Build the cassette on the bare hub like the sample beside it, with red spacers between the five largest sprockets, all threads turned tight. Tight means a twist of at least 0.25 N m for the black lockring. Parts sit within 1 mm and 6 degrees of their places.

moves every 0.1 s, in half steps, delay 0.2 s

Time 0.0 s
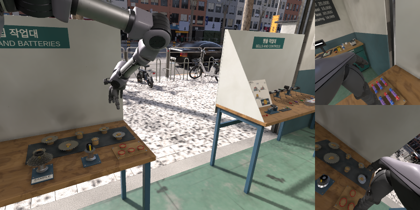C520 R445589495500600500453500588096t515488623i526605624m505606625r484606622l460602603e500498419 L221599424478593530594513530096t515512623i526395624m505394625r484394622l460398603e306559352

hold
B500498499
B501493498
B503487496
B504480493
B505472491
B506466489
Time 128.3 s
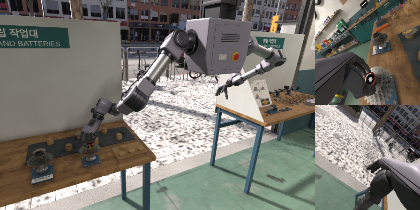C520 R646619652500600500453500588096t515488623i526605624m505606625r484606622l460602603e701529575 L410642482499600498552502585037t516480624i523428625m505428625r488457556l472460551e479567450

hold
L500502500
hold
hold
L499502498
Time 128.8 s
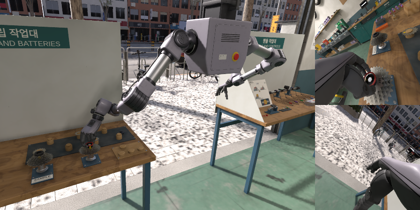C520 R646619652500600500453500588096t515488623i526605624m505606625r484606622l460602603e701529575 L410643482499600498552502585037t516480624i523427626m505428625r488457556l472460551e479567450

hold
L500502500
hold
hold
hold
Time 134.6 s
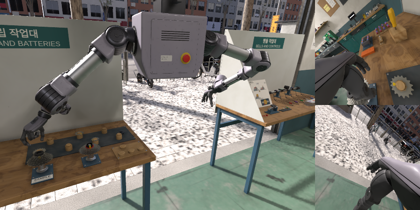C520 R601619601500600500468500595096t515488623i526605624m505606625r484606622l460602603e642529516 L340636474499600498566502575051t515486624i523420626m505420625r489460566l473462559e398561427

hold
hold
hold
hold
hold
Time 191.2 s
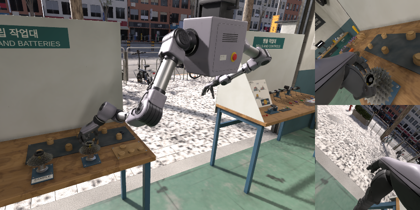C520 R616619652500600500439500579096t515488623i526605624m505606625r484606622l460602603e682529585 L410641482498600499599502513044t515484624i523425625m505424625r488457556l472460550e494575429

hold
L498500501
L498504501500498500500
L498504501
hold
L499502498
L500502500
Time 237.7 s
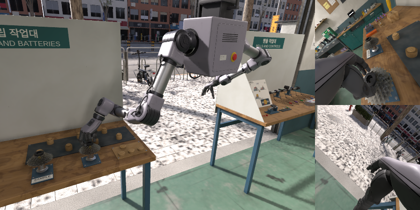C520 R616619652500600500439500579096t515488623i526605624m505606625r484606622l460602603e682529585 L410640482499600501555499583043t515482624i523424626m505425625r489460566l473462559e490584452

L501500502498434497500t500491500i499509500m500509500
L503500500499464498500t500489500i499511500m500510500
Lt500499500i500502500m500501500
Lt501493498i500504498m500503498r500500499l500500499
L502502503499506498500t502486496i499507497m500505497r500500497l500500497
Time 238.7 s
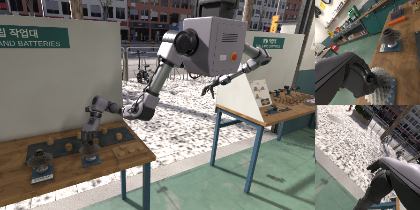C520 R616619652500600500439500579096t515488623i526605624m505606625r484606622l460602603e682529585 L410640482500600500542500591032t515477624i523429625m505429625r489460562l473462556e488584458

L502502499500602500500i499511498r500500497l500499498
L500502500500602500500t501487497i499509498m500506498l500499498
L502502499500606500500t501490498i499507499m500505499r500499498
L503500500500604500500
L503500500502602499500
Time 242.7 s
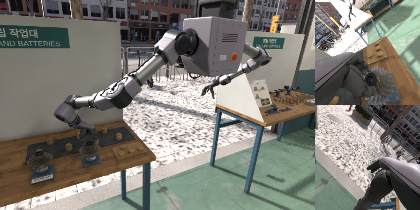C520 R616619652500600500439500579096t515488623i526605624m505606625r484606622l460602603e682529585 L410640483500600500431500428042t515482624i523424626m505425625r489460564l473462558e462562446

L499500496500418500500
L500500497501404502500
L502500499501404502500
L503500500501412502500
L501498502503424500500
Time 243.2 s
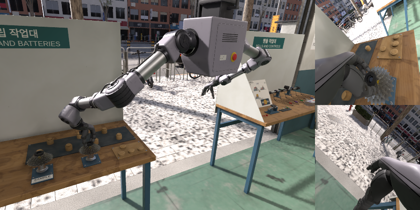C520 R616619652500600500439500579096t515488623i526605624m505606625r484606622l460602603e682529585 L410640482500600498490498401042t515482624i523424626m505425625r489460566l473462559e467551424

L501498502503432500500
L500500503501436502500
L503500505502440503500
L502500503502438503500
L501500502501432502500
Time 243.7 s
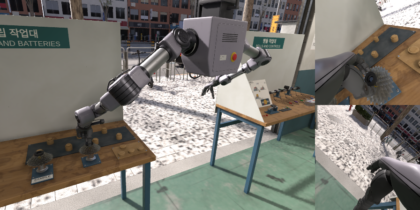C520 R616619652500600500439500579096t515488623i526605624m505606625r484606622l460602603e682529585 L410640482501600499553498415042t515482624i523424626m505424625r489460566l473462559e476551416

L501500502501428502500
L500500503501416502500
L498500501501402502500
L498500501498396501500
L500500500498394501500
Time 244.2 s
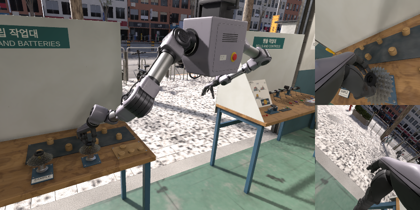C520 R616619652500600500439500579096t515488623i526605624m505606625r484606622l460602603e682529585 L410640482501600500595499468042t515482624i523424626m505424625r489460566l473462559e489565421

L501500502498394501500
L500502500497396500500
L500502503499394498500
L500500503499398498500
L501500502497412500500
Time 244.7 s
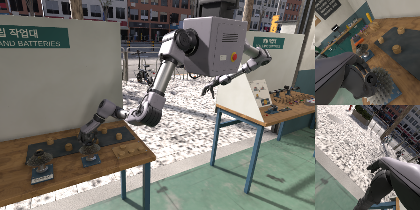C520 R616619652500600500439500579096t515488623i526605624m505606625r484606622l460602603e682529585 L410640482500600500580500560042t515482624i523424626m505424625r489460566l473462559e492582446

L501500502496436498500t500498500i500504499m500502500
L498502501494464495500t500494500i499508499m500505500
L495502503491488494500t500491500i499510500m500508500
Lt500489500i499508500m500510500
Lt501498500i500500499m500500499
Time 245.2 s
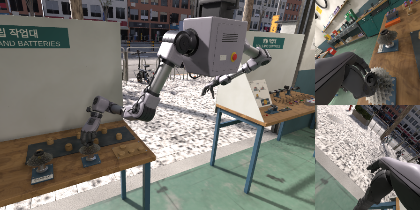C520 R616619652500600500439500579096t515488623i526605624m505606625r484606622l460602603e682529585 L410640482501600498533502594036t515479624i523429625m505428625r489460566l473462559e486584463

Lt501494498i500502498m500501498r500500499l500500499
Lt502489497i500504498m500503498r500500497l500500497
Lt501488497i500506499m500505499
Li499507499r500500497
Lm500506499r500500497l500500498
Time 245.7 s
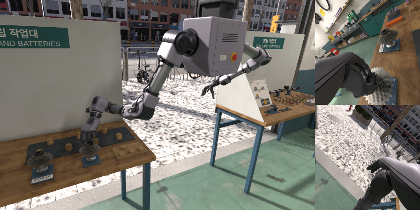C520 R616619652500600500439500579096t515488623i526605624m505606625r484606622l460602603e682529585 L410640483502600496533503594034t515477624i523429625m505428625r489460564l473462557e485584463

Ll500500498
L500502500t502484496i499509498m500508497r500500497l500500498
L500504500t504470490i499516496m500514495l500499498
Lt505458482i498522493m500520492r500499498
Lr500499498l500499498
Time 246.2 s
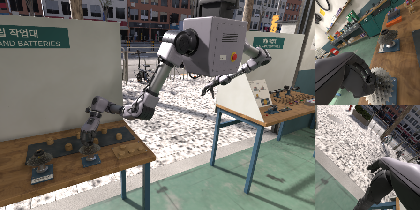C520 R616619652500600500439500579096t515488623i526605624m505606625r484606622l460602603e682529585 L410640483502600496533503594032t515477624i523430625m505430625r489460559l473462554e485584463

L502508499t505463485i498519494
Lt506466485r500499498l500499499
Lt506465484i499517494l500499499
L502510499499500498500
Lt506464483i499518494m500520492r500499499l500499499
hold
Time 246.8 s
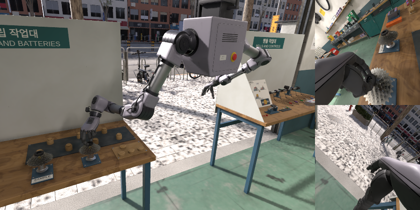C520 R616619652500600500439500579096t515488623i526605624m505606625r484606622l460602603e682529585 L409640483502600496533503594023t513471623i522434624m505430625r488458557l472460551e485584463

hold
L504510499500516500500
L504510499500532500500
L504510499499540498500
L504510499499540498500
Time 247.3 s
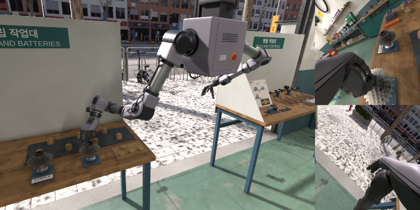C520 R616619652500600500439500579096t515488623i526605624m505606625r484606622l460602603e682529585 L409640483502600495543503590023t513471623i522435624m505431625r488457556l472460551e487584461

L504510499500540500500
L504510499500540500500
L504510499499540498500
L504510499499538498500
L504510499500540500500
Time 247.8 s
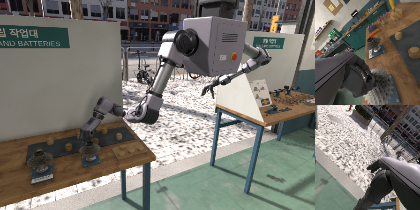C520 R616619652500600500439500579096t515488623i526605624m505606625r484606622l460602603e682529585 L410640483500600495572503569023t513471623i522435624m505431625r488457556l472460551e492584451

L504510499500540500500
L504510499500542500500
L504510499500540500500
L504510499500540500500
L503510498500540500500
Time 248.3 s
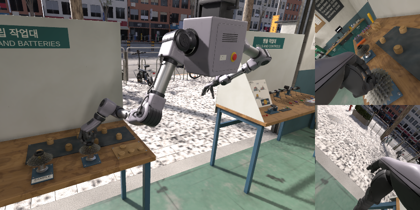C520 R616619652500600500439500579096t515488623i526605624m505606625r484606622l460602603e682529585 L410640483498600495592503540023t513471623i522435624m505431625r488457556l472460551e494581440

L503510498500540500500
L503510498500540500500
L504510499498542501500
L504510499498540501500
L502510499500540500500
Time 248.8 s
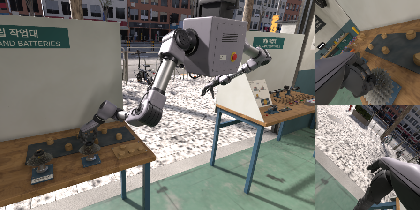C520 R616619652500600500439500579096t515488623i526605624m505606625r484606622l460602603e682529585 L410640483497600496600503505023t514471623i522435624m505431625r488457556l472460551e494575429

L502510499500540500500
L503510498500540500500
L504510499500540500500
L503510500500542500500
L503510500500542500500
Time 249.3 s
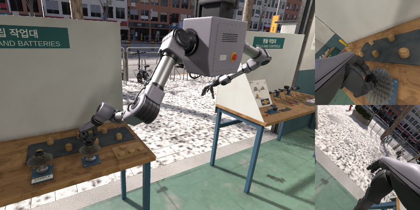C520 R616619652500600500439500579096t515488623i526605624m505606625r484606622l460602603e682529585 L410640483496600497595503470023t515471623i522435624m505431625r488457556l472460551e490566421

L504510499501542502500
L504510499501540502500
L503510500500540500500
L503510500500542500500t503464484i499517494m500518492
L504510499501540502500
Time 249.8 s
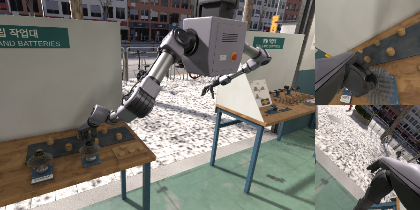C520 R616619652500600500439500579096t515488623i526605624m505606625r484606622l460602603e682529585 L410640483495600498579503438023t517472623i522435624m505432625r488457556l472460551e485558416

L504510499501540502500
L506510501501532502500
L506510501501522502500
L506510501501516502500t501465484i499516494
L506512501501516502500
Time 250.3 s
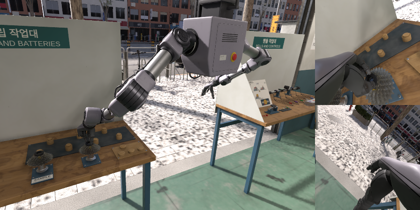C520 R616619652500600500439500579096t515488623i526605624m505606625r484606622l460602603e682529585 L410640483495600499558503419023t519472623i522435625m505432625r488457556l472460551e479552415

L506512501502516499500
L506512501502516499500
hold
L508512501501506502500
hold
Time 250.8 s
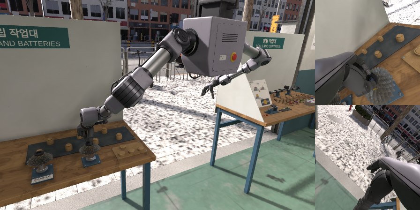C520 R616619652500600500439500579096t515488623i526605624m505606625r484606622l460602603e682529585 L410640482496600500550502413023t522472623i522434624m505433625r488457556l472460551e476549415

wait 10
L507506503t499469487i499514495m500514493r500500501l500500501
L507500503t497485496i500504499m500505497r500501504l500502504
L507498503t494504500i501494500m500495499r500500507l501502506
Lt493512501i501490501m500492500r500502509l500501506
Lt494514501i501488501m500491501l500501505
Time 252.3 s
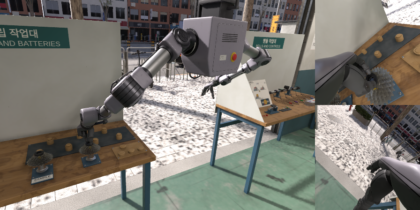C520 R616619652500600500439500579096t515488623i526605624m505606625r484606622l460602603e682529585 L410639482495600500550502413023t521471623i522434625m505432625r488458558l473461553e476549415

Lt496514501i501493501m500494501
Lt499505500i500498500m500498500
Lt500499500
Li500501500m500501500
Lt501498500
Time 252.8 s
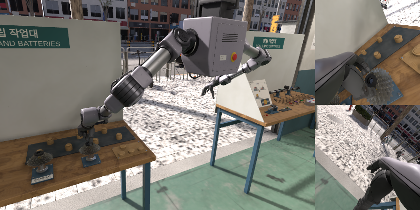C520 R616619652500600500439500579096t515488623i526605624m505606625r484606622l460602603e682529585 L411639483495600500549503413046t514484624i523423625m505423625r489460566l473462559e476548415

Lt501501500i500498500m500498500
L500494500500494500500t500506500i501494500m500494500
L502488499500490500500t500509500i501491500m500491500
L502486499500488500500t500511500i501490500m500489500
L500484500503486500500t500510500i501490500m500490500
L504476499502484499500t500507500
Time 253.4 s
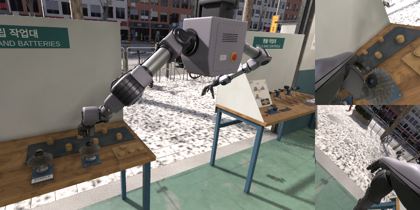C520 R616619652500600500439500579096t515488623i526605624m505606625r484606622l460602603e682529585 L411637482495600500554503416061t515491624i524415625m505415625r489460566l473462559e476547414

L509466496500484497500
L511470495503484500500
L517480496503482505500
L521486495504482509500
L521488495504482509500
